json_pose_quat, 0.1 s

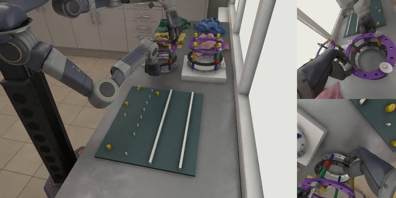R 495 212 52, 12 94 -31, -4 -31 -95, 0, tips 15 39 123, 23 54 125, 6 53 126, -10 43 56, -22 42 51. L 566 349 138, 0 1 -100, -40 92 0, 18, tips 16 -30 125, 24 -63 126, 6 -63 125, -10 -42 58, -21 -41 53. Base. Camera 548 -823 641, -9 78 -62, 100 8 -4
{"right": {"position": [0.495, 0.212, 0.052], "rotation": [0.586, -0.808, 0.049, -0.037], "gripper": 0.000, "thumb": [0.015, 0.039, 0.123], "index": [0.023, 0.054, 0.125], "middle": [0.006, 0.053, 0.126], "ring": [-0.010, 0.043, 0.056], "little": [-0.022, 0.042, 0.051]}, "left": {"position": [0.566, 0.349, 0.138], "rotation": [0.003, -0.203, 0.979, 0.003], "gripper": 0.018, "thumb": [0.016, -0.030, 0.125], "index": [0.024, -0.063, 0.126], "middle": [0.006, -0.063, 0.125], "ring": [-0.010, -0.042, 0.058], "little": [-0.021, -0.041, 0.053]}, "base": [0.000, 0.000, 0.000]}

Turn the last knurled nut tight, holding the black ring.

{"right": {"position": [0.495, 0.211, 0.052], "rotation": [0.586, -0.808, 0.049, -0.036], "thumb": [0.017, 0.064, 0.111], "index": [0.022, 0.045, 0.122], "middle": [0.004, 0.028, 0.107]}, "left": {"position": [0.567, 0.349, 0.138], "rotation": [0.003, 0.018, 1.000, 0.002], "gripper": 0.003, "thumb": [0.014, -0.036, 0.123], "index": [0.023, -0.058, 0.124], "middle": [0.006, -0.061, 0.124]}}
